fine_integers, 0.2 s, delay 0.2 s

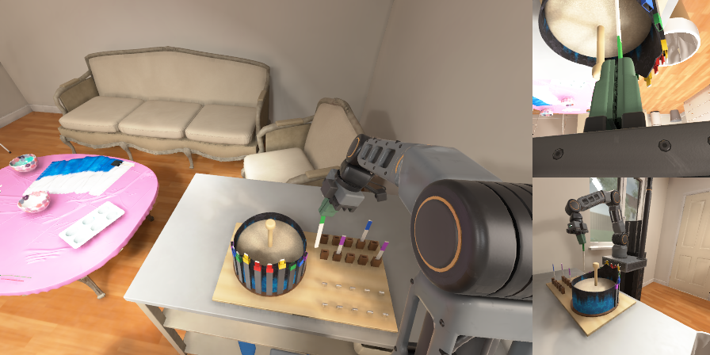R 471 91 1081, -10 31 -95, -94 -33 -1, 1. Base. Camera 23 180 1574, 74 12 -66, 16 -99 0
47058,9052,108110,-23753,16884,3896,73,0,0,0

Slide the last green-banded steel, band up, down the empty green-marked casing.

41354,13949,112142,-26284,13481,4381,0,1,0,3
